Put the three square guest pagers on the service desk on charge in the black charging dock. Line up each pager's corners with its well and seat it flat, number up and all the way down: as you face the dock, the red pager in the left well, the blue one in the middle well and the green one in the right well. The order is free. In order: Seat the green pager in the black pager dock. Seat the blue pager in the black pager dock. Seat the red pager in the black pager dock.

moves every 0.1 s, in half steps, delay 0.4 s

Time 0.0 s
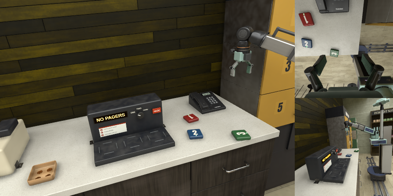C523 R623592525500600500596500528096e641544510

hold
R497508491500502500500
R495522475500504500500
R489546453500506500500
R483570432500508500500
R479590417500512500500
R477600410500514500500
R479606410500514500500
R478608412500514500500
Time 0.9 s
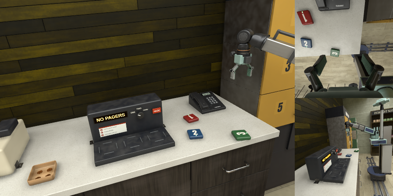C523 R621599519500600500597500525096e640550504

R479610415499514502500
R479610415499514502500
R481612417499514502500
R480614419500514500500
R482610428500512500500
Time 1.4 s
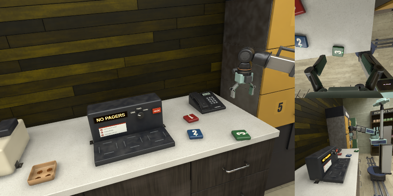C523 R617621500500600500599499515096e637569487

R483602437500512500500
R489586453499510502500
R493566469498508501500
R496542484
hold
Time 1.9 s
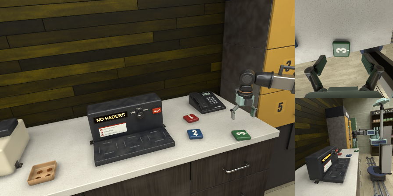C523 R613642485500600501600500506096e635586475

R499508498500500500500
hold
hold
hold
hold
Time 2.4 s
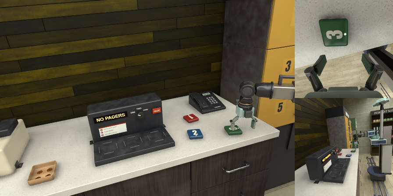C523 R612654480500600500600500502096e635597470

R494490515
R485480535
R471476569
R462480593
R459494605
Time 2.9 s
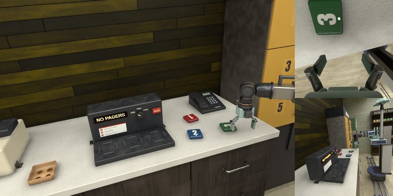C523 R612653480500600500600500502096e634597470

R461508597
R473524569
R483530543
R492524519
hold
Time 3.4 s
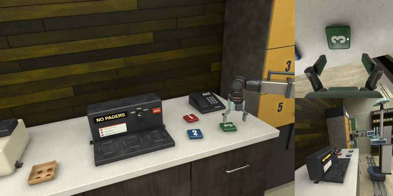C523 R605650495500600500600500502096e628594482

hold
hold
hold
R500512500500502500500
R499526502
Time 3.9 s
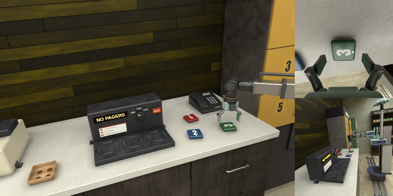C523 R602655503500600500600500502096e624598490

R499538502
R499538502
R500532500
R500524500
R500514500
hold
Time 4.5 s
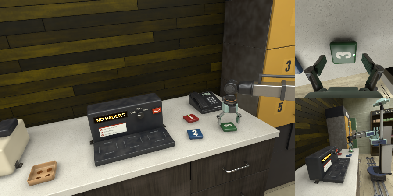C523 R602659503500600500600500501096e624601491

hold
hold
R500500500500500500475
hold
hold
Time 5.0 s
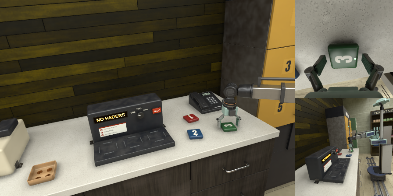C523 R602663503500600500600500501096e624605491

hold
hold
hold
R498498499
R492484498
R478468496500498500500
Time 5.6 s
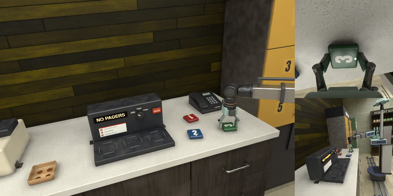C523 R602663503500600500600500501077e624605491

R447458490500494500500
R411456482500492500500
R382462475500490500500
R370468474500490500500
R364474472500490500500
R364478474500490500500
R364480474499490502500
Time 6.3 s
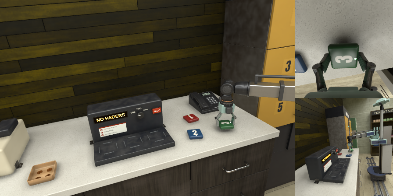C523 R595657502500600500600500503077e617600490

R364482472499490502500
R364482472499490502500
R362484472500490500500
R362484472500490500500
R362486472500488500500
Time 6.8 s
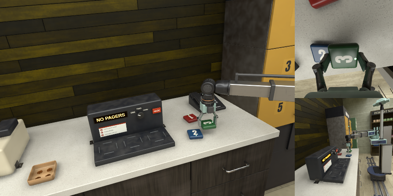C523 R564651495500600500599500511077e584594485

R364488472499488502500
R362490472499490502500
R362492474499490502500
R364494474500490500500
R374500475500490500500
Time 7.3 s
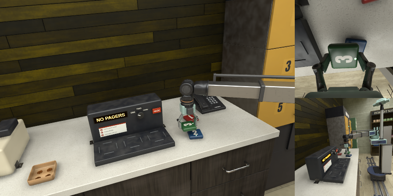C523 R538648490501600500598499518077e561592482

R392506478500492500500
R420514482499494502500
R445516488499496502500
R473514494
R488506498500498500500
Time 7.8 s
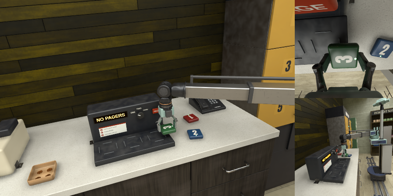C523 R509647484500600500597500526077e533591477

hold
hold
hold
R497504512
R494512521500502500500
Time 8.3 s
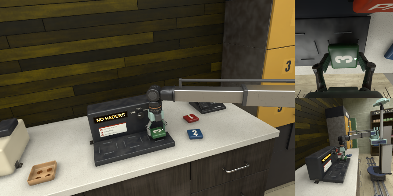C523 R497649481500600500596500529077e522593476

R493520523
R495524517
R498524508
R499522504
R499518502
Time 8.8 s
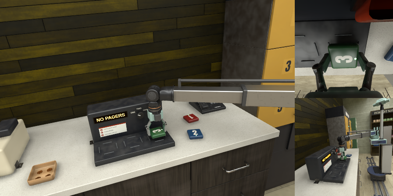C523 R497650484500600500596500529077e521594477

R500512500
hold
hold
hold
hold
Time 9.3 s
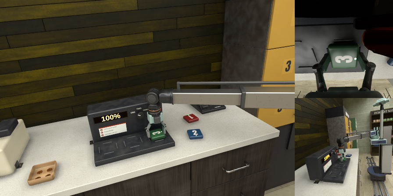C523 R496655485500600500596500528077e520598479

R500502500500500500518
hold
hold
hold
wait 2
R500490500
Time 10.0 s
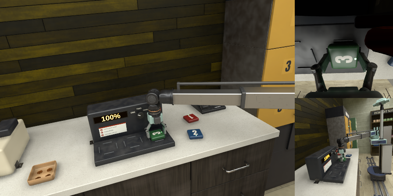C523 R496656485500600500596500528095e520599479

R504472499500502500500
R527460502500506500500
R565458507500510500500
R599468511500514500500
R621478513500516500500
R631490514500518500500
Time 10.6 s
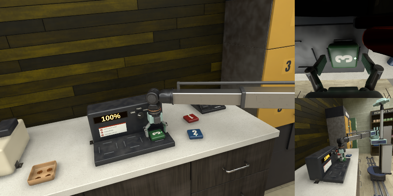C523 R497653485500600500596500528095e521596479

R635500515500518500500
R635506515500518500500
R634512513500518500500
R626516512500516500500
R613522513501514498500
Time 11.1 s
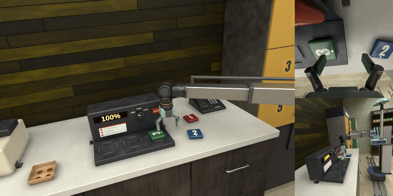C523 R518648488500600500599500517095e545592481

R587526509501512498500
R558530507501510498500
R532526503
R514518502
R504508499
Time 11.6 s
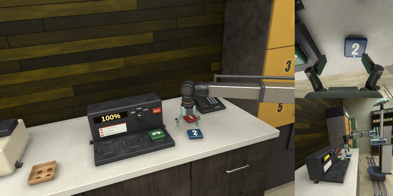C523 R545651490500600500600500505095e570595482

hold
hold
R500512500
R500526500
R500536500
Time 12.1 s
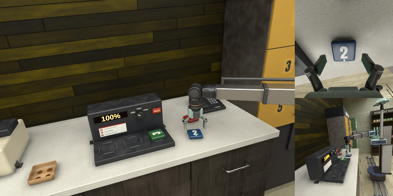C523 R551655491500600500600500502095e574598483

R500536500
R500530500
R500524500
R500514500
hold
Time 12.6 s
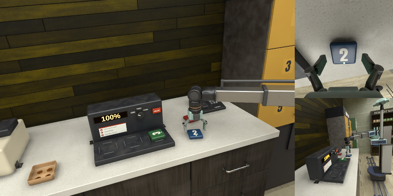C523 R551660491500600500600500502095e574602482

hold
hold
R500500500500500500476
hold
hold
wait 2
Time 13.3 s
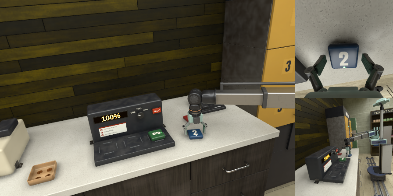C523 R551663491500600500600500502095e574605482

hold
R498492499500498500493
R496474501500496500504
R482450503500488500500
R463426506500478500500
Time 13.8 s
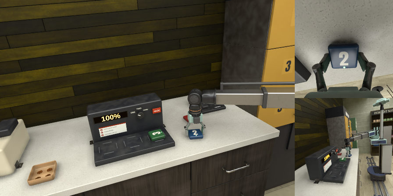C523 R551663491500600500600500502077e574605482

R446418507500470500500
R439420509500468500500
R443440508500472500500
R457464506500478500500
R472486504500486500500
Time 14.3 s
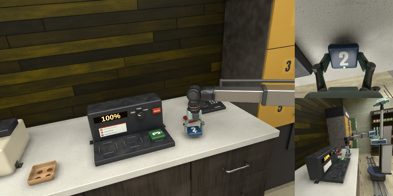C523 R548656492500600500600500508077e572599483

R485496502
hold
hold
hold
hold
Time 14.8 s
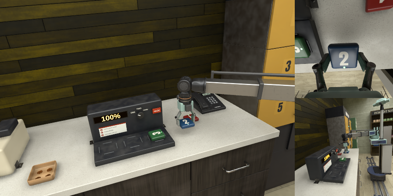C523 R537645493500600500596500527077e560589485

B500506500
B500517500
B500529500
B500540500
B500549500
B500556500
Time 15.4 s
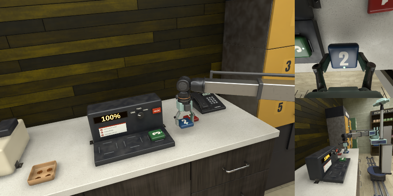C523 R536644493500600500596500528077e558589484

B500562500
B500565499
B500565499
B500563500
B500559500
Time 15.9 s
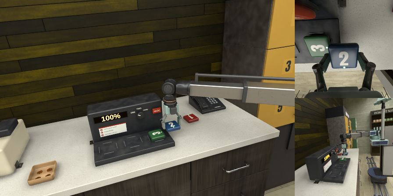C523 R511644486500600500596500528077e531589476

B500553500
B500546500
B500536500
B500525500
B500513500
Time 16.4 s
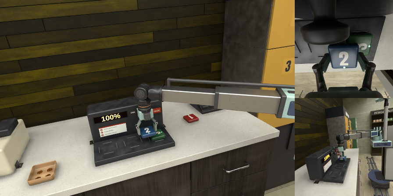C523 R479645476500600500596499527077e500589467

hold
hold
hold
hold
hold
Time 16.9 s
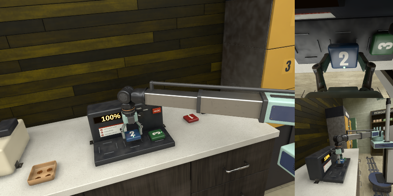C523 R464645472501600500596499527077e488589464

hold
R498512506
R497524512
R495534517
R495536517500498500500
R496534513
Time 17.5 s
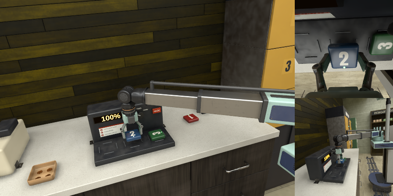C523 R465645472500600500596500527077e488589464

R498530508
R499526504
R500522500
R500516500
R500510500
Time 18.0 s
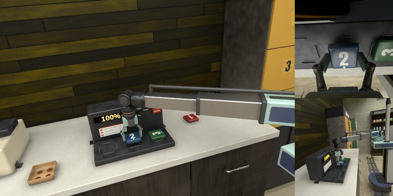C523 R464651475500600500596500528077e487594467

R500506500
hold
hold
R500502500500500500518
hold
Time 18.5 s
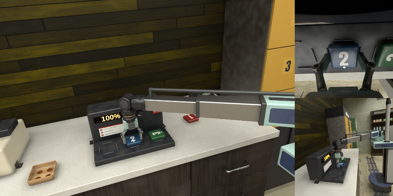C523 R464655476500600500596500528077e487598467

hold
hold
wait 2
R502490499
R507472498
R531460495
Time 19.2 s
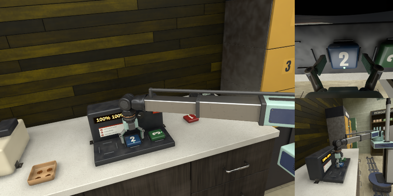C523 R464656476500600500596500528095e487599467

R569460491
R606468496500498500500
R626478504
R633486517500498500500
R633492529500498500500
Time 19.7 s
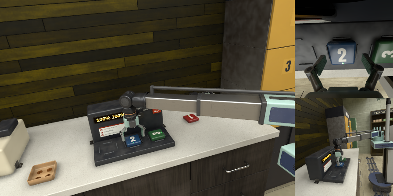C523 R466651475500600500596500528095e489595467

R632494541
R628498553500498500500
R624500562
R619502571501498498500
R615502578501498498500
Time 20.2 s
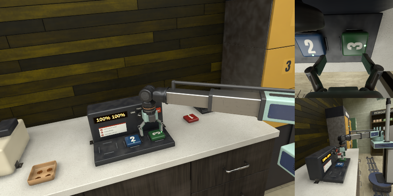C523 R496647479500600500596500530095e518591469

R611504583501496498500
R607506590
R602506593
R596508599500498500500
R593508603
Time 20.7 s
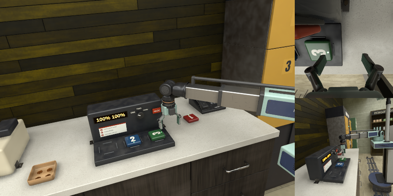C523 R521647494500600500595500531095e542591481

R587512607
R582514610501498498500
R574516608
R562520600501498498500
R549522581
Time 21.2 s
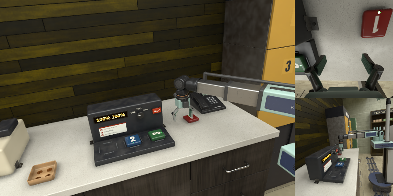C523 R539649513500600500595500533095e557592495

R531526557502498501500
R519522535
hold
hold
hold
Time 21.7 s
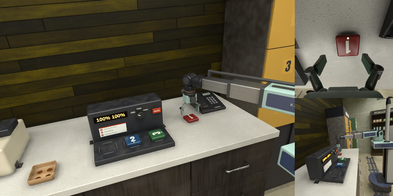C523 R553653535500600500594500534095e570596516

hold
R498512499
R498526499
R498536499
R500536500
R500530500
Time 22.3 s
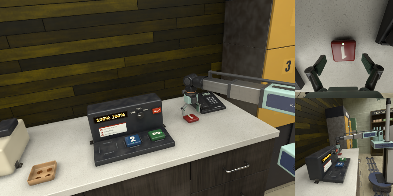C523 R554655537500600501594500534095e571598517

R500524500
hold
R500506500
hold
hold
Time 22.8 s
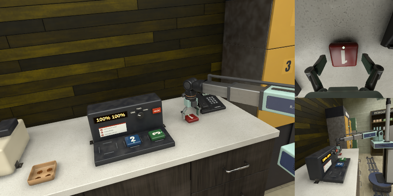C523 R554662537500600500594500534096e571604517

R500500500500500500476
hold
hold
hold
hold
hold
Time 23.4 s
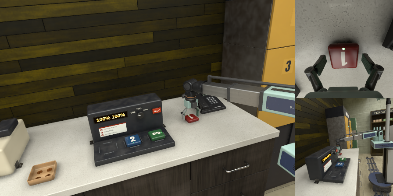C523 R554663537500600501594500534092e571605517

R499490496500500500493
R497474489500500500504
R489458467
R475446438
R457444412
R443446396500502500500
R432452392
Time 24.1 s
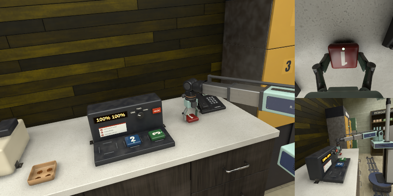C523 R554661536500600501594500534077e570602516

R423458394498502499500
R415462400
R407466406498502499500
R400472410
R394474414
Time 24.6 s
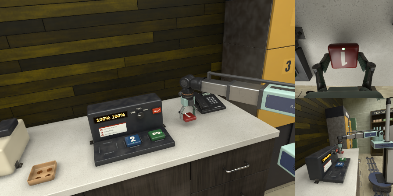C523 R545650519500600501594499534077e563594501

R390478419499502502500
R385482424
R381486429
R378490434500502500500
R376492440
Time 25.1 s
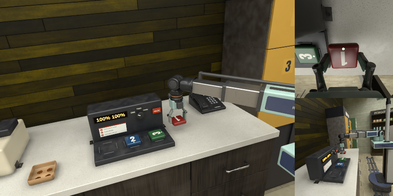C523 R526643499501600500595499533077e546588484

R372496445500502500500
R371498449
R370502453499502502500
R369504457
R368508461499502502500
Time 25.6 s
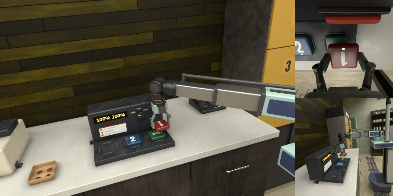C523 R498640482501600501595499531077e518585471

R366512466
R365514468500502500500
R366518473
R368522475500502500500
R374526481
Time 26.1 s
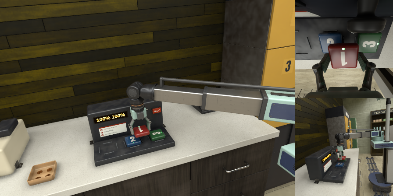C523 R470641473500600501595500530077e491586464

R386530485
R407530489499502502500
R435530493
R461522497
hold
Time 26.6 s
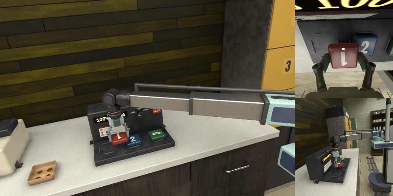C523 R443646468501600501596499529077e464590460

R494504498
hold
hold
hold
R500508500
